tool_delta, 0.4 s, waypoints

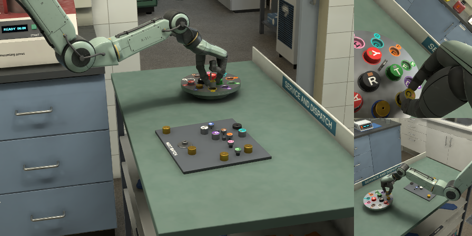R 101 681 1905, 5 100 2, 92 -6 38, 8, tips 20 38 149, 21 76 150, 8 55 76, -13 51 67. Base. Camera 1640, -1 39 92, 100 3 0

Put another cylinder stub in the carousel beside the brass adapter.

R500499512500500500492t503512497i502489496m500499501r500499501 B500500500
